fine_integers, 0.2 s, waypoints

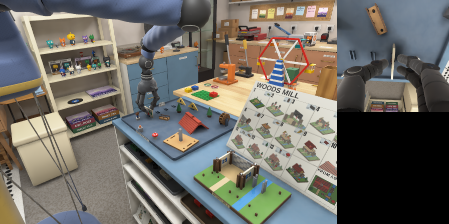R 649 -170 57, 1 10 -100, -99 17 1, 20, tips 0 -22 176, 15 20 178, -15 21 178. Camera -47 -1036 544, 63 64 -43, 69 -72 -7
64919,-17012,5682,-19815,23452,1069,2000,0,-2218,17644,1517,1996,17777,-1517,2068,17819

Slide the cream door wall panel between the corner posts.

64928,-17003,5689,-19810,23452,1069,1073,0,-1718,17644,1517,1596,17777,-1517,1568,17819
